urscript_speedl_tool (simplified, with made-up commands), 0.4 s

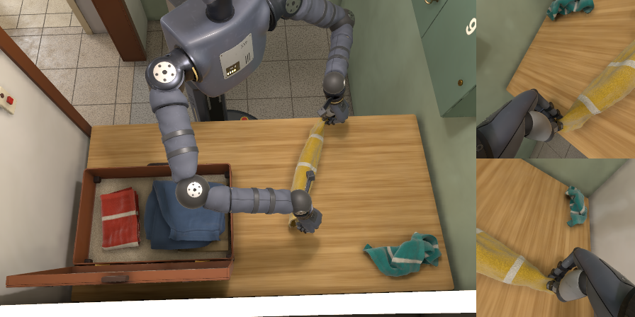R 191 1273 263, -32 94 12, 88 34 -34, 0, tips 17 35 125, 22 51 126, 6 48 124, -13 47 121, -27 49 109. L 312 1273 634, -31 94 17, -83 -35 44, 0, tips 15 -39 124, 22 -53 126, 3 -50 127, -12 -47 122, -28 -49 109. Base. Camera 1402, -2 94 35, 100 2 0

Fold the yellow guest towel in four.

right: speedl(in_tool([0.026, 0.089, 0.020, -0.02, -0.03, -0.06]), a=5)
right: rq_move(255)
right: set_thumb([0.000, 0.000, 0.000])
right: set_index([0.000, 0.000, 0.000])
right: set_middle([0.000, 0.000, 0.000])
right: set_ring([0.000, 0.000, 0.000])
right: set_little([0.000, 0.000, 0.000])
left: speedl(in_tool([-0.031, -0.069, 0.029, 0.03, 0.02, -0.05]), a=5)
left: rq_move(255)
left: set_thumb([0.000, 0.000, 0.000])
left: set_index([0.000, 0.000, 0.000])
left: set_middle([0.000, 0.000, 0.000])
left: set_ring([0.000, 0.000, 0.000])
left: set_little([0.000, 0.000, 0.000])
set_base([0.000, 0.000, 0.000])
